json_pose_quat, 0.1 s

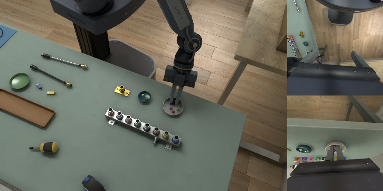R 571 -313 21, 17 -52 -84, 94 33 -1, 9. L 370 -75 334, 0 0 -100, 0 100 0, 110. Camera 724 -766 808, -28 44 -85, 83 56 2
{"right": {"position": [0.571, -0.313, 0.021], "rotation": [0.229, 0.555, 0.782, -0.169], "gripper": 0.009}, "left": {"position": [0.370, -0.075, 0.334], "rotation": [0.001, 0.000, -1.000, 0.000], "gripper": 0.110}}

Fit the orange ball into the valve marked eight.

{"right": {"position": [0.570, -0.314, 0.029], "rotation": [0.224, 0.556, 0.783, -0.164], "gripper": 0.008}, "left": {"rotation": [0.000, 0.000, -1.000, 0.000]}}
